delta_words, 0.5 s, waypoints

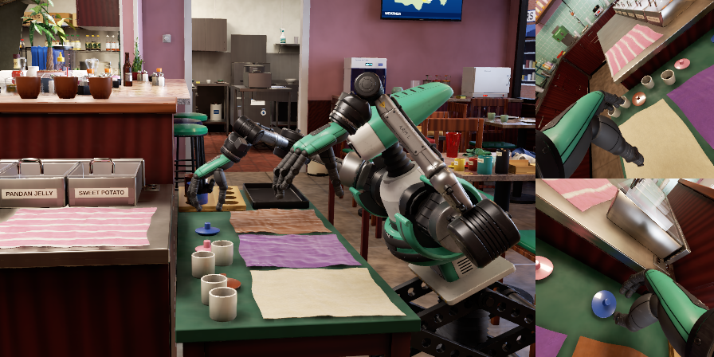R -147 362 1557, 1 100 -2, -100 1 -3, 35, tips 15 22 125, 23 71 125, 6 72 125, -10 40 66, -21 39 60. L 83 237 1158, -1 100 0, 99 1 13, 96, tips 15 12 123, 21 -106 124, 4 -106 125, -13 -107 122, -28 -104 102. Base. Camera 432, 0 18 98, 100 -2 0

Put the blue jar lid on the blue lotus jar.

R left 1 down 7 near 15 tipaway 0 close 1t500500500i500500500m500500500r500500500l500500500 L right 0 B500500500
